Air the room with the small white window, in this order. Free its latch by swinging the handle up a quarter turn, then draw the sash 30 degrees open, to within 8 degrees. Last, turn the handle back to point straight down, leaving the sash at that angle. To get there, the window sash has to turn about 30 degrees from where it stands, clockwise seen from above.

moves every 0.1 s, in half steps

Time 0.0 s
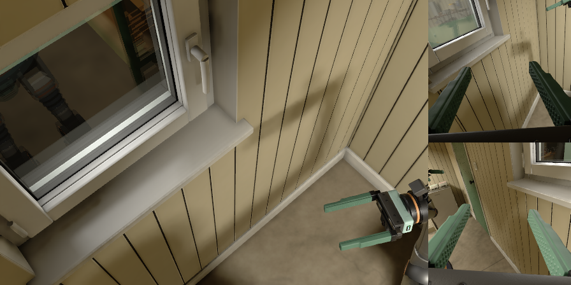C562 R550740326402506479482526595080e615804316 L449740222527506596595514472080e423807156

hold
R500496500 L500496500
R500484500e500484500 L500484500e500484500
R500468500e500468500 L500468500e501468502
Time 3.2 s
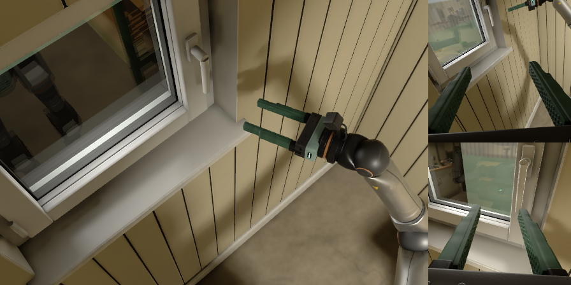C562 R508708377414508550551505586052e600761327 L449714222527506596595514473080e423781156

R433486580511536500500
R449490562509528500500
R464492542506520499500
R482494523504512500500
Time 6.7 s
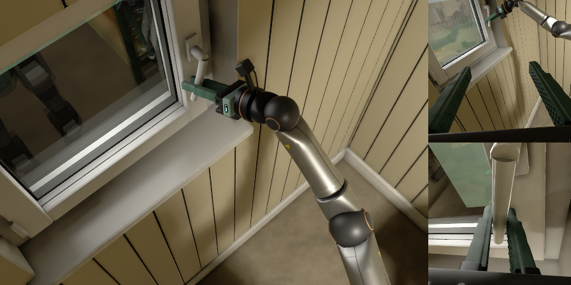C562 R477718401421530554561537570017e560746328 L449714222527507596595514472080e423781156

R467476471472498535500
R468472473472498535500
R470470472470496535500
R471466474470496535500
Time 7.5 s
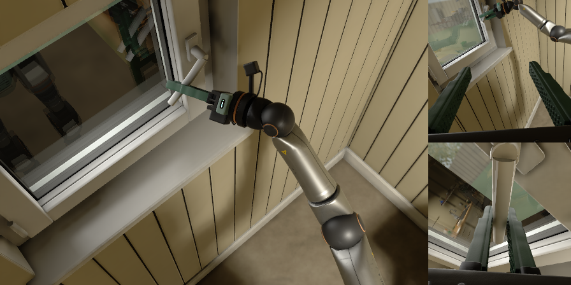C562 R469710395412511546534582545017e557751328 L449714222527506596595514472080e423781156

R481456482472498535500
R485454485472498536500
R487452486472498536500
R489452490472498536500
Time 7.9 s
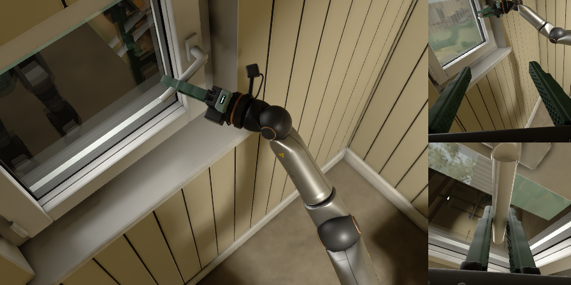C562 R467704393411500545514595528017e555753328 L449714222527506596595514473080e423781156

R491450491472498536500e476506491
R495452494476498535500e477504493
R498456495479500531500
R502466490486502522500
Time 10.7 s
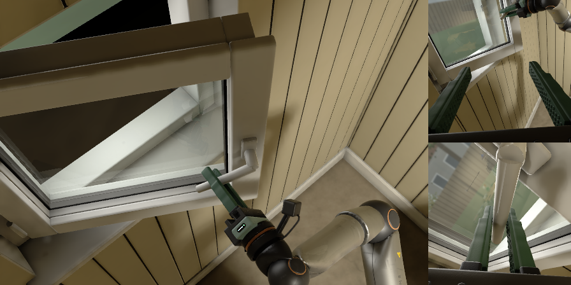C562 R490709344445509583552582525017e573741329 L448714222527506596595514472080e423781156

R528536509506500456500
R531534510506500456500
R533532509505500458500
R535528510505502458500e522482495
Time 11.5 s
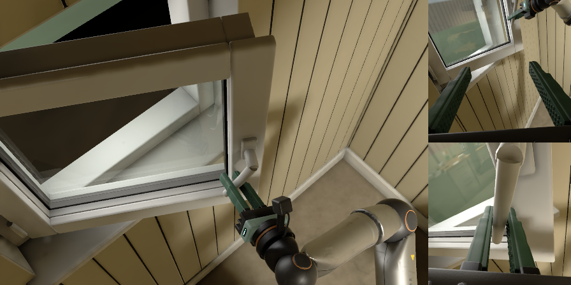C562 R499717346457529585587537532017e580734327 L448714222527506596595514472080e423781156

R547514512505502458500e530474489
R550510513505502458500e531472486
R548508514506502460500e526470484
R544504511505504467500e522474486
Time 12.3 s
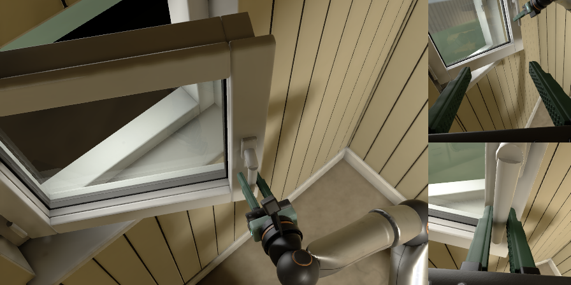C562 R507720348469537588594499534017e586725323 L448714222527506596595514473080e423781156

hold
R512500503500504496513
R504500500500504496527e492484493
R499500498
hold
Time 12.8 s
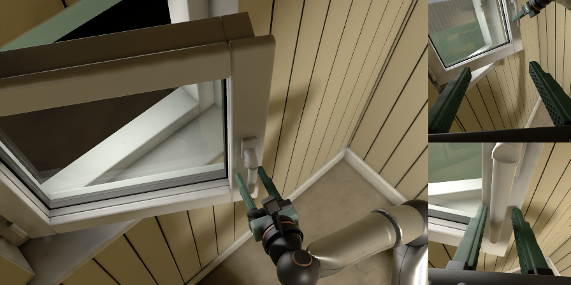C562 R508719348471538588595498532038e585723322 L449714222527506596595514472080e423781156

R496500500
R502498499499500498536
R506494489499496498500e507488492
R508490474497492499500e518480486
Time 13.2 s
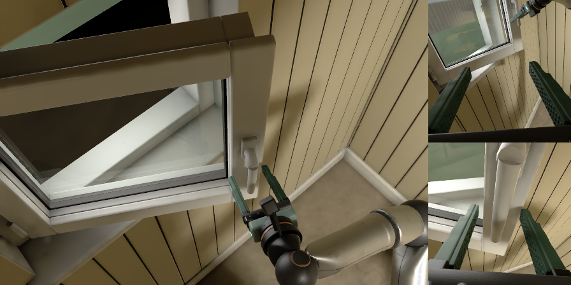C562 R508719347471538588594496533062e586722322 L449714222527506596595514472080e423781156

R516482453494486496500e529476481
R528476435489480494500e540474476
R540474432485474491500e547484479
R544478441485472491500e546498486
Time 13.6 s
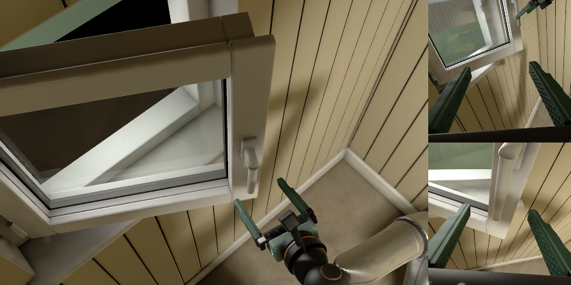C562 R513714334461546580588496546080e594717317 L449714222527506596595514472080e423781156

R549482458483472492500
R549488473483474492500
R538494487489482494500
R524498496494488496500
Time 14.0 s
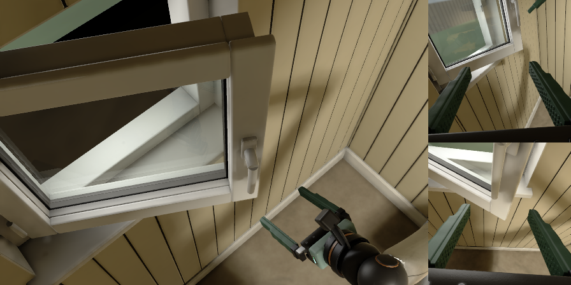C562 R523711327450555566578497562080e603721316 L449714222527506596595514472080e423781156

R511500500497494497500
hold
R501500502
hold
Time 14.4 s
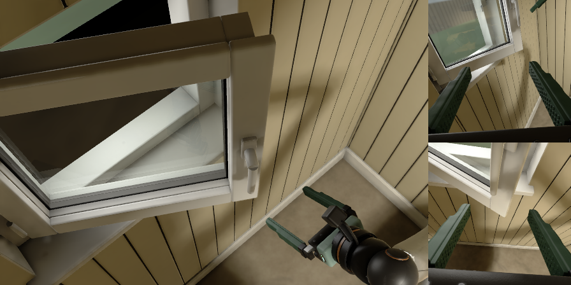C562 R525711327448557564576497564080e604722316 L449714222527506596595514472080e423781156

hold
hold
hold
hold
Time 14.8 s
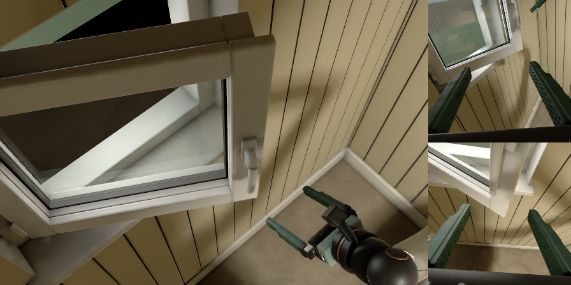C562 R525711328449557564577497564080e604722316 L449714222527506596595514472080e423781156

hold
hold
hold
hold
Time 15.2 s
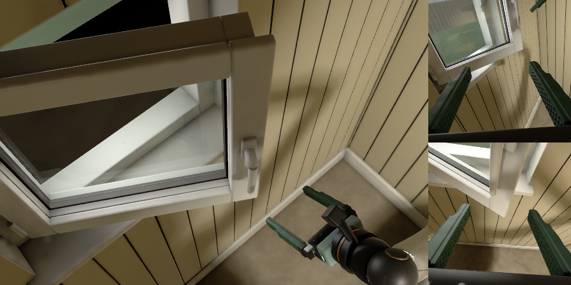C562 R525711328449557564577497564080e604722316 L449714222527506596595514472080e423781156

done
